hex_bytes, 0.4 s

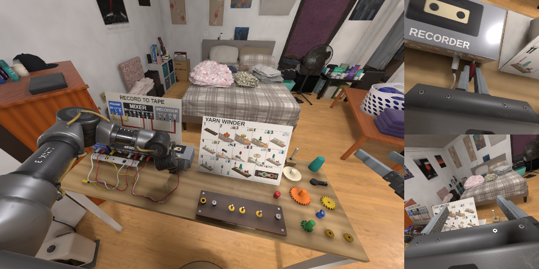R 472 289 243, -11 7 99, 98 18 10, 110. L -111 612 441, 13 87 48, 98 -3 -21, 13. Base. Camera 1439, 0 66 75, 100 0 0

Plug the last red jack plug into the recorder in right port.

800800800800800800000872800840800800800FFC800800800
